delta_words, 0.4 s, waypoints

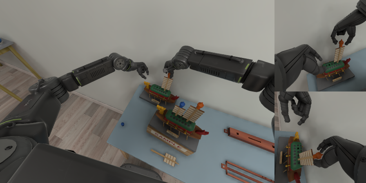R 184 451 476, 17 99 1, -23 3 97, 30, tips 12 18 104, 20 61 105, 5 61 105, -8 34 53, -19 34 48. L 52 466 480, 54 81 -24, -47 5 -88, 11, tips 13 -22 104, 13 -56 105, 5 -37 62, -8 -34 55, -18 -33 50. Base. Head 15 52. Camera 714, 0 79 61, 100 0 0

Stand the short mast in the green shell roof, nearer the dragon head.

R left 4 up 39 open 1t500500500i500500500m500500500r500500502l501499501 L right 0 tipaway 0 open 1t500500500i500500500m500501500r500500500l500500500 B500500500
